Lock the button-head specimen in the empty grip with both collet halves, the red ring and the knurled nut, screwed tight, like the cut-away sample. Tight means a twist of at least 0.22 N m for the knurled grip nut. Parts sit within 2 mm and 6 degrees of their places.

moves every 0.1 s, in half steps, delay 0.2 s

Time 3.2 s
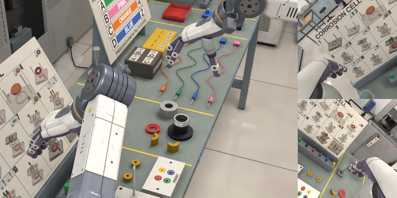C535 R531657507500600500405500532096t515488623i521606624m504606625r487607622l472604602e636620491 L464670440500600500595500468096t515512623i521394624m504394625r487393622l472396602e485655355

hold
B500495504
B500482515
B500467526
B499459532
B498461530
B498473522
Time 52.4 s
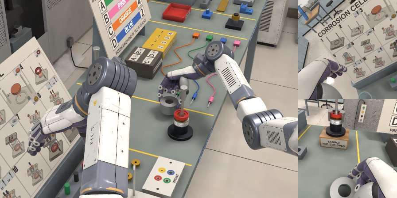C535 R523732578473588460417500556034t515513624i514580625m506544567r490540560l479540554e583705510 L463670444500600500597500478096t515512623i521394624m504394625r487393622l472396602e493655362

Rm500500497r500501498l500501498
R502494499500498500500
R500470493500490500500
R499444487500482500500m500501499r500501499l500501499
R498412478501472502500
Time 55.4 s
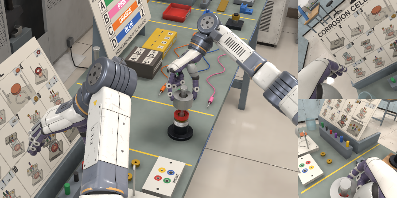C535 R531714553511586451402500479035t514513624i514580625m506545563r489543556l478542551e597685521 L463670444500600500597500478096t515512623i521394624m504394625r487393622l472396602e493655362

hold
hold
hold
hold
R501506502
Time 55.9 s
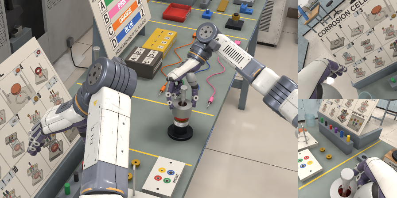C535 R531717553511587451402500479035t514513624i514580625m506545563r489543556l478542551e597687521 L463670444500600500597500478096t515512623i521394624m504394625r487393622l472396602e493655362

R503514501
R502520499
R502522499
R500520500
R500514500500504500500
R500506500500516500500
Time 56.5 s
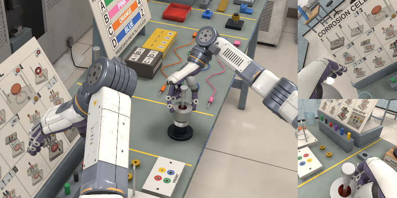C535 R531722553511586451402500479035t514513624i514580625m506545563r489543556l478542551e597689520 L463670444500600500597500478096t515512623i521394624m504394625r487393622l472396602e493655362

R503502501500530500500
R504502500500548500500e570536480
R506502498500562500500
R506502498500570500500
R506502498500572500500
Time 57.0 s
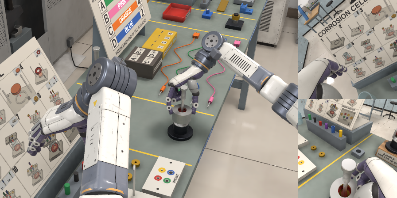C535 R531723553496586450400501510035t514513624i514580625m506545563r489543556l478542551e609695516 L463670444500600500597500478096t515512623i521394624m504394625r487393622l472396602e493655362

R506500498500562500500
R505500497501546502500
R502500499501526502500
hold
R500500500500502500500
